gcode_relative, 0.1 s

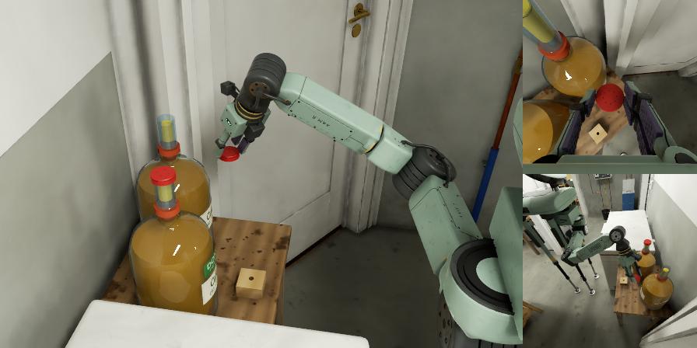R 690 -457 305, 38 -33 -86, -67 -74 0, 46. Base. Camera 457 538 945, 13 -81 -57, -99 -16 0

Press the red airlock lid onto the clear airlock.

G91 G1 X10.2 Y5.3 Z20.7 A-0.1 B0.0 C0.9 S36.6
